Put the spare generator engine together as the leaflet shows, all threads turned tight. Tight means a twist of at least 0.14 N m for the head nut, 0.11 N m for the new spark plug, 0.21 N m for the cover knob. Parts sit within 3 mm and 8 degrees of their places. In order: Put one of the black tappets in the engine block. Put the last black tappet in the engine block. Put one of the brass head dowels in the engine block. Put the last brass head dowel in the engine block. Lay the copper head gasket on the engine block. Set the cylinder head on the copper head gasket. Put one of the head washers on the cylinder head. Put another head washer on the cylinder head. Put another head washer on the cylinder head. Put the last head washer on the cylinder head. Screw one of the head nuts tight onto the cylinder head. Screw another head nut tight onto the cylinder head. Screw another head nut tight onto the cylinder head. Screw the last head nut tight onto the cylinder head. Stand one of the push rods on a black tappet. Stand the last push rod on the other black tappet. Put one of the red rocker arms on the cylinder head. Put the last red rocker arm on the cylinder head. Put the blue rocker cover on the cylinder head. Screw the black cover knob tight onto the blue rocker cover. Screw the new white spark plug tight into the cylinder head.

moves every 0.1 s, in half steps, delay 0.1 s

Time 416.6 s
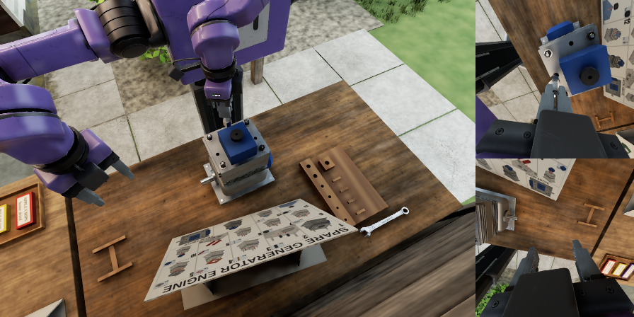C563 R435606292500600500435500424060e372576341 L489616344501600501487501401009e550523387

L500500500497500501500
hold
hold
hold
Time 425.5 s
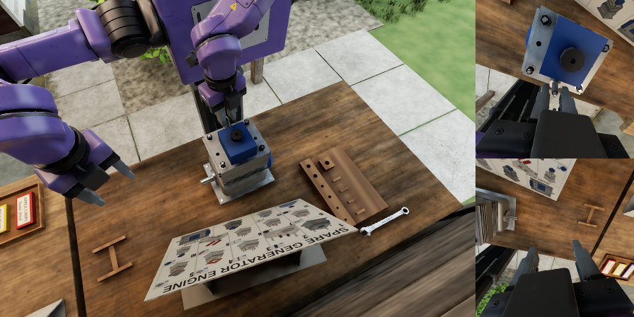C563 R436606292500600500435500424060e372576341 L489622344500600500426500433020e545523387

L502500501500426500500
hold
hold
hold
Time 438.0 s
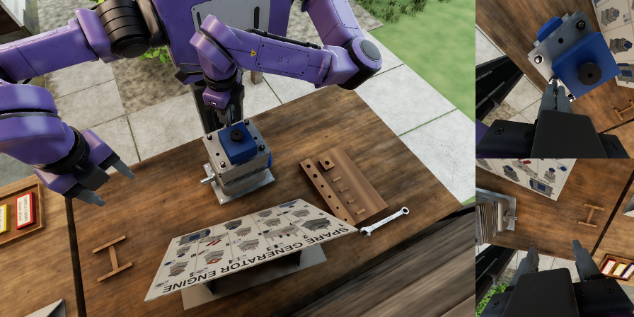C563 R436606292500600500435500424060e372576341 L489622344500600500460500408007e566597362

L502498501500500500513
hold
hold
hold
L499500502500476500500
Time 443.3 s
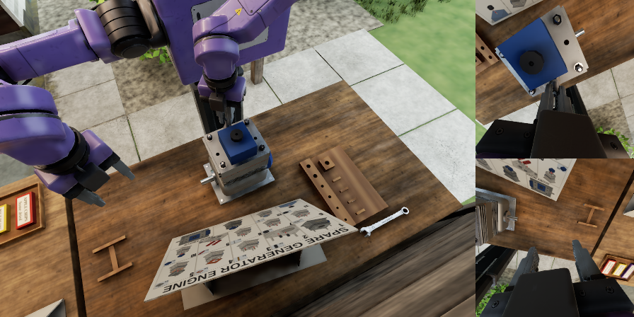C563 R436606292500600500435500424060e372576341 L489622344501600499407501536009e556531379

L501500503502642501500e548570457
L501500503502642501500
L501500503502642501500e538574464
L501498503502644501500
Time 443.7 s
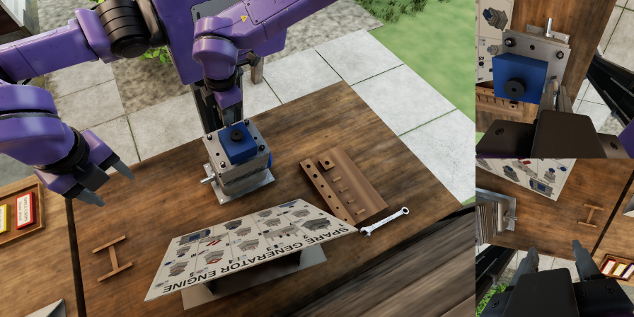C563 R436606292500600500435500424060e372575341 L489622344501600499464501593009e564541372

L501498503502644501500e529576472
L501498503502644501500
L502498501502642501500e521578476
L502498501500642500500
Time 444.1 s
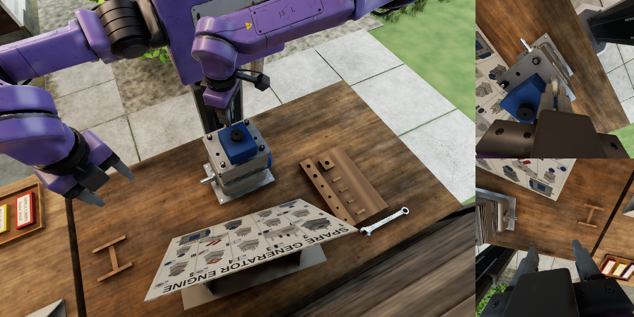C563 R436606292500600500435500424060e372576341 L489622344500600500545500589009e569554367

L502498501500642500500e511576480
L502498501500644500500
L500498500502644501500e503574486
L500498500502644501500
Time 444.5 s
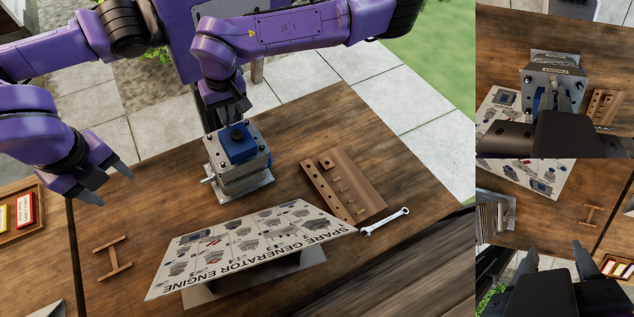C563 R436606292500600500435500424060e372576341 L489622344501600500597499526009e571566364

L500498500499642502500e497574490
L500498500499642502500
L500498500501642503500e491580495
L500498500501644503500
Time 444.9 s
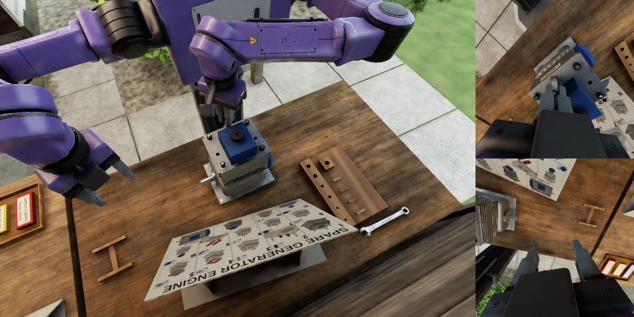C563 R436606292500600500435500424060e372576341 L489622344501600500584499446009e570578362

L500498500501644503500
L500498500499644502500e485566501
L499498502500642500500e478570503
L499498502500642500500
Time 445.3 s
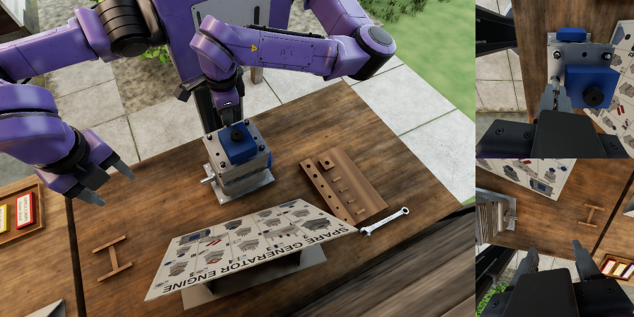C563 R436606292500600500435500424060e372575341 L489623344500600500516500401009e568590362

L499498502502642501500
L499498502502636501500
L499498502502598501500
L499498502500554500500
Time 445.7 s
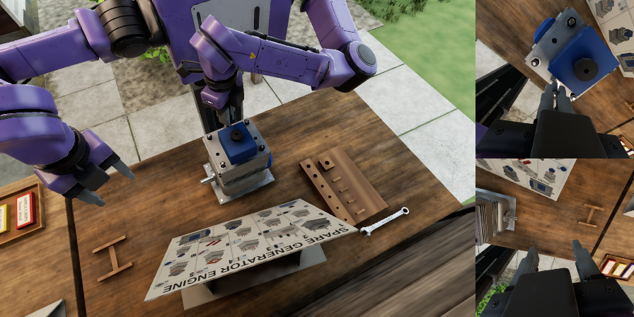C563 R436606292500600500435500424060e372575341 L489623344500600500440500420010e564600363

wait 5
L501498503
hold
hold
hold
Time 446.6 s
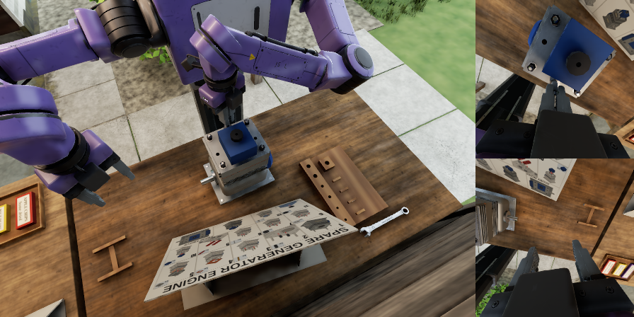C563 R436606292500600500435500424060e372575341 L489623344500600500429500430007e563602363

L501498503500500500513
hold
hold
hold
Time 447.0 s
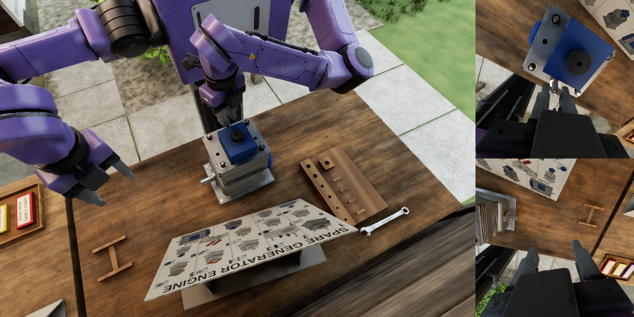C563 R436606292500600500435500424060e372575341 L489622344500600500429500430020e563602363

hold
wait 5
L500498500500458500512
L500496500499418502500e512474496
L500494500499384502500
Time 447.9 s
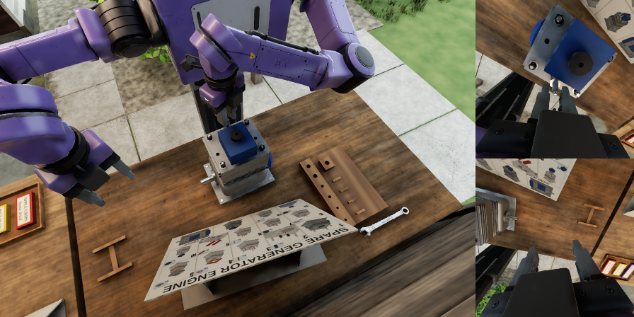C563 R436606292500600500435500424060e372575341 L489622344501600500437500422032e564601363

L499494502499374502500
L499494502500372500500e516444495
L499498502500372500500
L499498502500372500500
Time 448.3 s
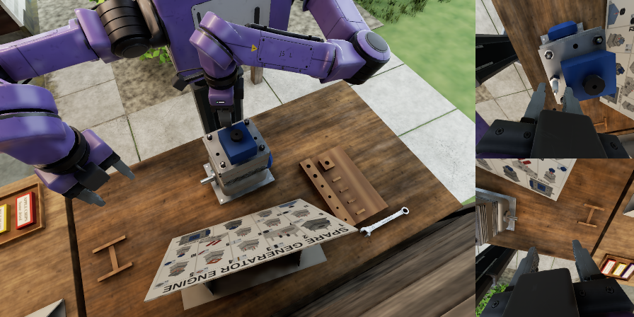C563 R436606292500600500435500424060e372576341 L489621344500600500505500400032e567593362

L500500500500372500500e517436500
L500500500499372502500
L500500500499372502500e513444505
L499498502499372502500
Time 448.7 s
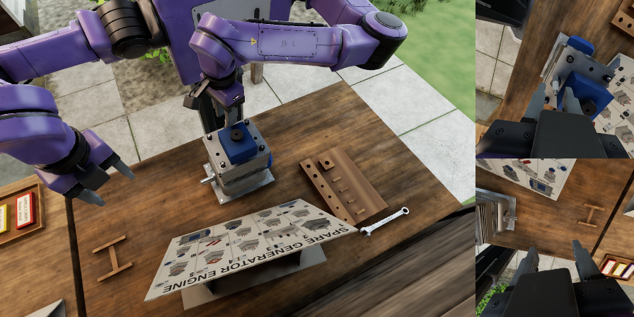C563 R436606292500600500435500424060e372576341 L489622344500600500572500430032e570582362

L499498502500372500500e506440506
L499500502502372501500
L497500501502374501500
L499500502500374500500e500436513
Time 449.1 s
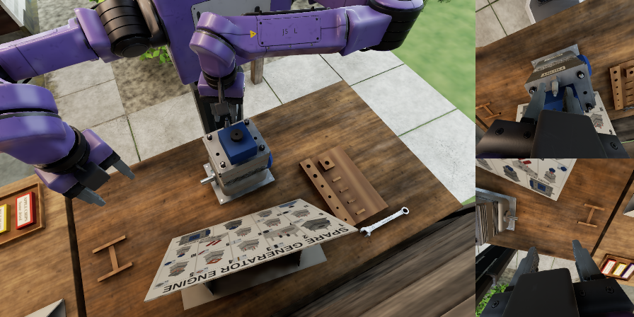C563 R436606292500600500435500424060e372575341 L489621344500600500600500498032e571572363

L499498502500380500500
L499498502500414500500
L500498500500454500500
L500500500
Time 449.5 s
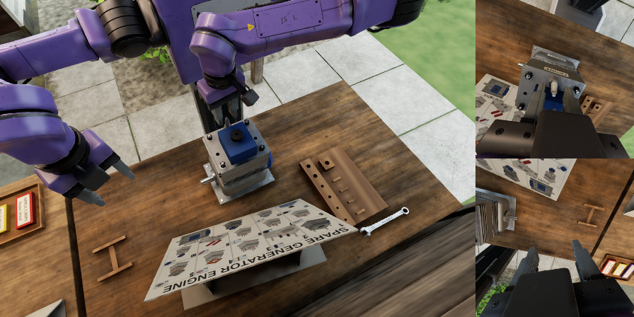C563 R436606292500600500435500424060e372575341 L489621345500600500582500557032e570561365

hold
L500500500500500500500
hold
L500506500
L500514500
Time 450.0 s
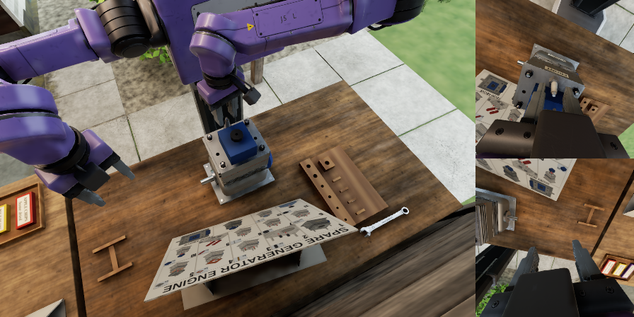C563 R436606292500600500435500424060e372575341 L489621344500600500580500560032e570560365

L500528500
L499542502e501530492
L499550502
L502552501
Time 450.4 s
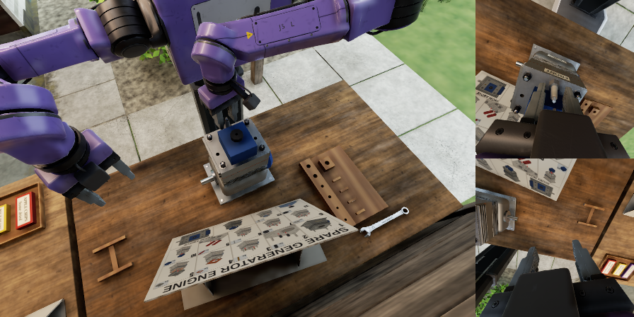C563 R436606292500600500435500424060e372575341 L489626345500600500580500560032e570562364

L502540501
L502524501
hold
L500502500
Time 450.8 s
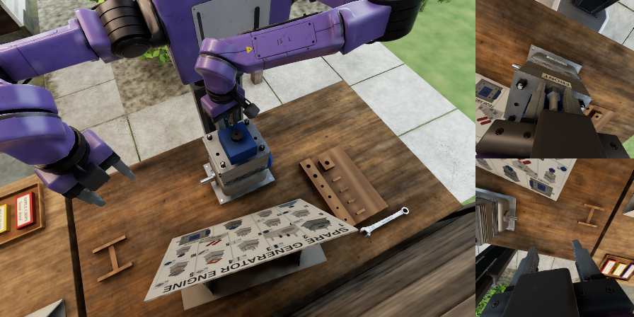C563 R436606292500600500435500424060e372576341 L489633345500600500580500560032e570567363

hold
hold
L500500500500500500468
hold
hold
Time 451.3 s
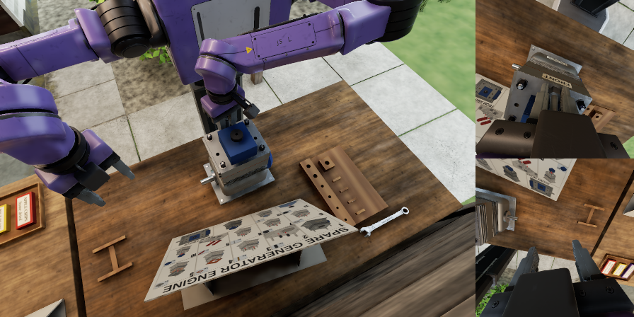C563 R436606292500600500435500424060e372576341 L489633345500600500580500560022e570567363

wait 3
L502500501500512500500
L502500501500524500500
L502500501500534500500e507522498
L502500501500540500500
L501500503500530500500
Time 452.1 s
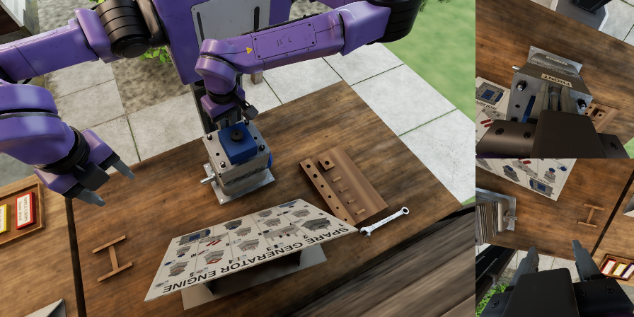C563 R436606292500600500435500424060e372576341 L489633344500600500585500553022e570568363

hold
hold
hold
L499500502500506500510
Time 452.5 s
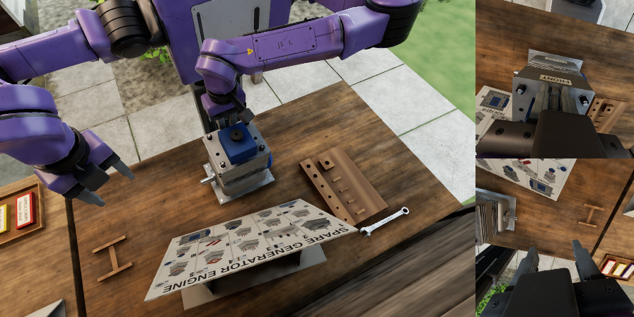C563 R436606292500600500435500424060e372576341 L489633344500600500590500544022e570570363

hold
hold
hold
L500496500
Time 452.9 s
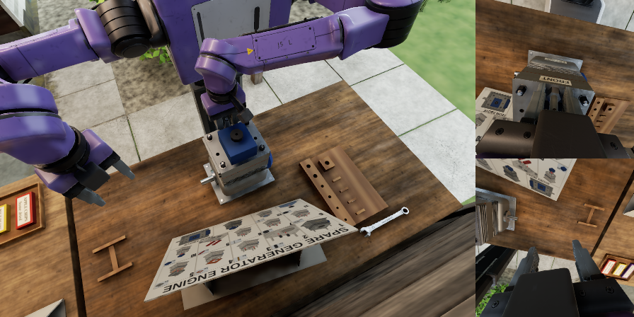C563 R436606292500600500435500424060e372576341 L489633345500600500591500542032e570570363

L500478500
L502454501
L502428501
L504410501500496500500e504448514
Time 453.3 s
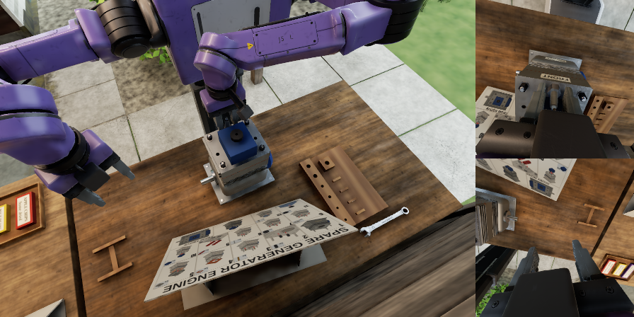C563 R436606292500600500435500424060e372576341 L489628345500600500591500541032e570568363

L520412505500476500500
L542420508502454501500
L574428513500428500500
L598430517502412501500e575426577
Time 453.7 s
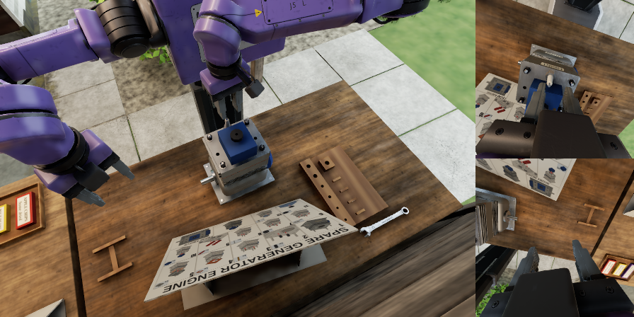C563 R436606292500600500435500424060e372575341 L493614345500600500583500555032e573558367

L616434521500400500500e584432594
L624440521502398501528e585442605
L628448523503396499500e579448614
L630454521503396499500e574460618
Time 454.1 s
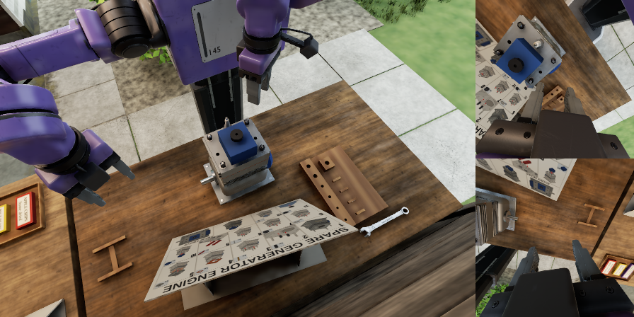C563 R436606292500600500435500424060e372576341 L512603348499600499541501591053e587546381

L632464522503396499500e567472620
L634470523501396498500e562484621
L636478523501396498500e555496618
L638486524501396498500e550508614
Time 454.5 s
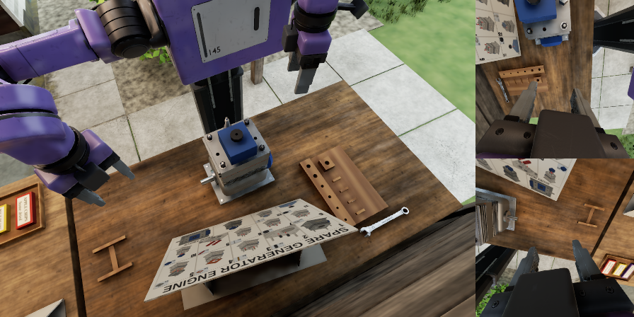C563 R436606292500600500435500424060e372576341 L534597352499600499482501598060e599541401

L638496524503396499500
L638504524503396499500
L638514524503398499500
L636524523501398498500e532546587
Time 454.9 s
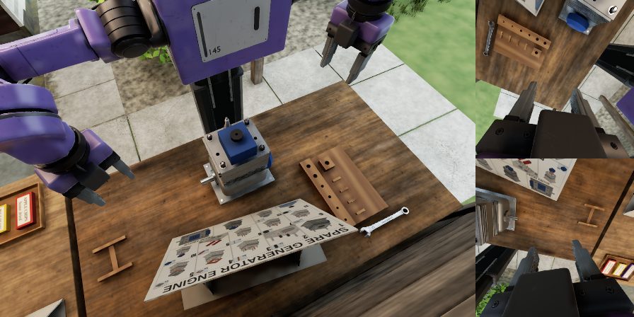C563 R436606292500600500435500424060e372576341 L557596355499600500429500570060e607543420

L630534521501400498500e529554576
L620542520501406498500
L594544515503422499500
L566542512503442499500
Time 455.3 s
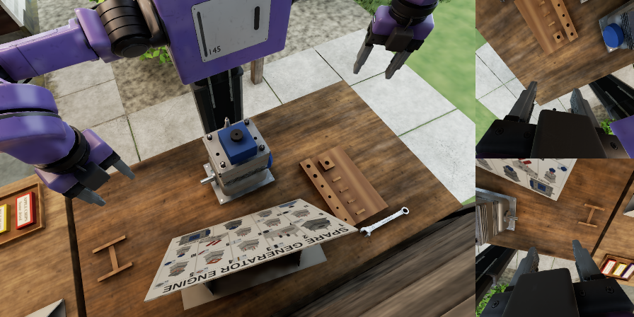C563 R436606292500600500435500424060e372576341 L578601359499600499402499521060e612552434

L534530505501466498500
L514516503501484498500
hold
hold
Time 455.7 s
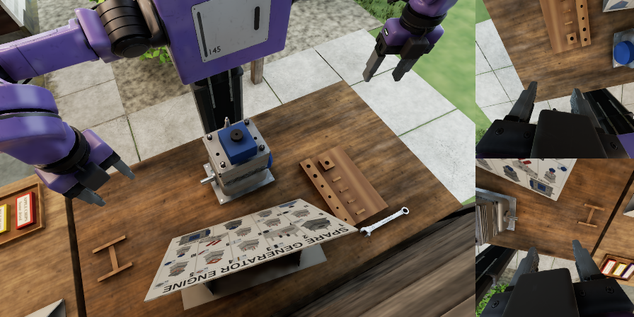C563 R436606292500600500435500424060e372576341 L584606360499600500400499501060e613556438

hold
hold
hold
hold
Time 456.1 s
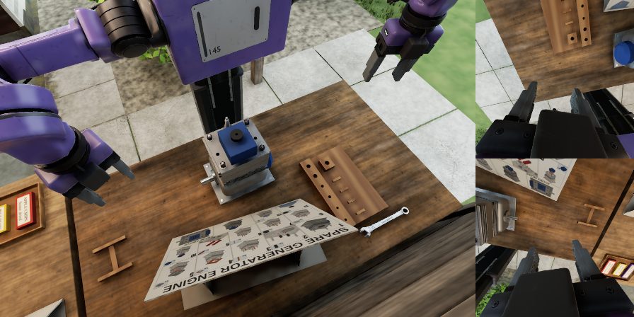C563 R436606292500600500435500424060e372575341 L584606360500600500400500501060e613556438

hold
hold
hold
hold
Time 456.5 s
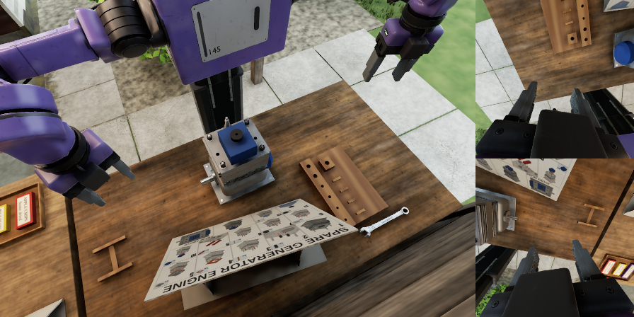C563 R436606292500600500435500424060e372575341 L584606360500600500400500501060e613556438

done
